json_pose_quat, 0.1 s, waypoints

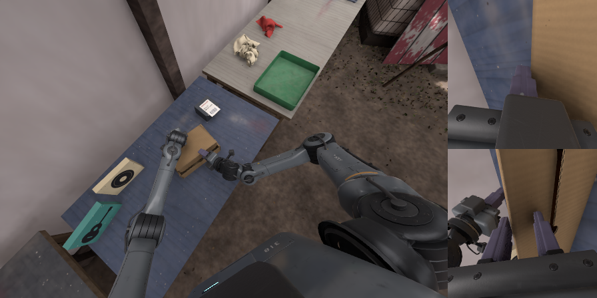R 479 -46 124, 80 33 -50, -46 -19 -86, 34. L 657 25 82, 53 -2 -85, -84 2 -53, 0. Base. Camera 208 -26 871, 30 -16 -94, -47 -88 0
{"right": {"position": [0.479, -0.046, 0.124], "rotation": [0.415, -0.721, 0.480, -0.277], "gripper": 0.034}, "left": {"position": [0.657, 0.025, 0.082], "rotation": [0.193, -0.669, 0.689, -0.201], "gripper": 0.000}, "base": [0.000, 0.000, 0.000]}

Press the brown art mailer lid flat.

{"right": {"position": [0.475, -0.048, 0.112], "rotation": [0.412, -0.726, 0.477, -0.275], "gripper": 0.032}, "left": {"position": [0.656, 0.025, 0.082], "rotation": [0.193, -0.668, 0.691, -0.197]}, "base": [0.000, 0.000, 0.001]}
